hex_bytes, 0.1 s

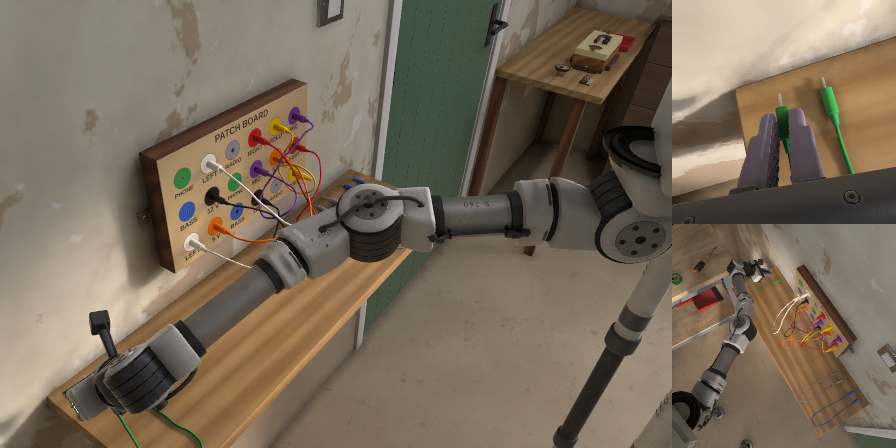R -333 723 525, -55 69 46, 64 0 77, 10. Base. Camera 1608, 3 61 80, 100 -5 0

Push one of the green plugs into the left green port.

86084677581D7E67F5FFF800800800
